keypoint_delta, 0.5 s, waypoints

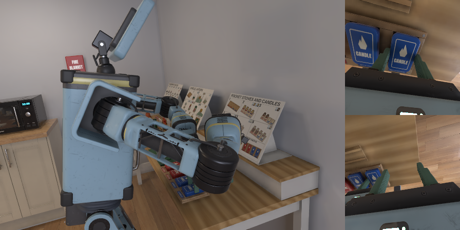R 155 442 789, 0 100 0, 33 0 -95, 68. L 36 546 903, -1 100 0, 32 0 -95, 59. Base. Camera 1386, -2 23 97, 99 10 0

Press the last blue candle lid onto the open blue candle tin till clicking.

R501500500500500500498500500 L500513501497499506502500491 B500500500
